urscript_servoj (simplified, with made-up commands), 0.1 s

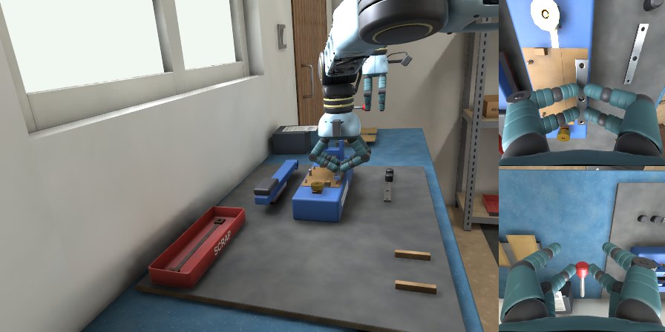R joints 124 36 -127 101 -66 70 128, 483 -162 165, 0 0 -100, -24 97 0, 57, tips 19 -37 131, 19 37 131, -19 16 131, -19 -16 131. L joints 99 43 -112 105 -88 73 -106, 463 168 72, 0 0 -100, -97 -23 0, 4, tips 18 10 109, 19 -10 109, -19 -10 109, -19 10 109. Torso joints 683. Base. Camera 195 865 336, 56 -77 -30, -82 -56 -10
right: servoj([2.1572, 0.6321, -2.2235, 1.7713, -1.1504, 1.2263, 2.2407])
right: rq_move(124)
right: set_thumb([0.019, -0.037, 0.131])
right: set_index([0.019, 0.037, 0.131])
right: set_middle([-0.019, 0.016, 0.131])
right: set_ring([-0.019, -0.016, 0.131])
left: servoj([1.7229, 0.7526, -1.9535, 1.8382, -1.5425, 1.2746, -1.8441])
left: rq_move(246)
left: set_thumb([0.018, 0.010, 0.109])
left: set_index([0.019, -0.010, 0.109])
left: set_middle([-0.019, -0.010, 0.109])
left: set_ring([-0.019, 0.010, 0.109])
set_torso([0.683])
set_base([0.000, 0.000, 0.0000])

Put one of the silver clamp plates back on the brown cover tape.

right: servoj([2.1581, 0.6330, -2.2236, 1.7730, -1.1509, 1.2260, 2.2414])
right: rq_move(123)
right: set_middle([-0.019, -0.001, 0.124])
right: set_ring([-0.019, 0.001, 0.124])
left: servoj([1.7033, 0.7470, -1.9632, 1.8322, -1.5610, 1.2542, -1.8398])
left: rq_move(255)
left: set_thumb([0.018, 0.005, 0.106])
left: set_index([0.019, -0.003, 0.104])
left: set_middle([-0.019, -0.003, 0.104])
left: set_ring([-0.019, 0.003, 0.104])
set_base([0.000, 0.000, 0.0003])
